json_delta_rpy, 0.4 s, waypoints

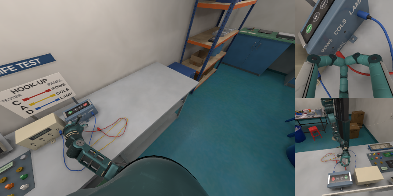R 329 534 50, 53 48 -70, -30 -66 -69, 2, tips 0 -7 134, 9 5 136, -9 5 136. Base. Camera 108 15 682, 66 12 -74, 18 -98 0

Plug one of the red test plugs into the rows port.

{"arm": {"position": {"x": 7.5, "y": 11.3, "z": -3.7}, "rotation": {"roll": 2.0, "pitch": -1.5, "yaw": 0.8}, "grip": 0.00, "thumb": {"thumb_x": 0.0, "thumb_y": 1.8, "thumb_z": -0.5}, "index": {"index_x": -6.8, "index_y": -3.9, "index_z": -4.8}, "middle": {"middle_x": 7.0, "middle_y": -4.0, "middle_z": -5.3}}}
